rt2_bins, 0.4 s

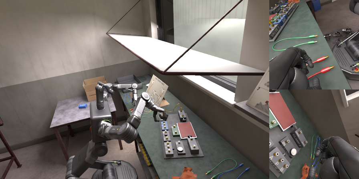R 465 -344 266, -6 -42 -90, 99 -15 0, 14, tips 17 27 106, 17 67 108, 6 44 74, -10 40 66, -22 39 59. L 407 356 40, -34 -3 -94, -9 100 0, 14, tips 17 -27 106, 17 -67 108, 7 -44 74, -10 -40 66, -21 -39 60. Base. Camera 98 -1286 1025, 19 89 -42, 96 -27 -13

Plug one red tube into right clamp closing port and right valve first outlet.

0 128 128 128 128 128 128 217 128 128 128 128 128 128 128 128 128 128 128 128 128 128 128 125 126 126 128 128 126 218 128 128 128 128 128 128 128 128 128 128 128 128 128 128 128 128 128 128
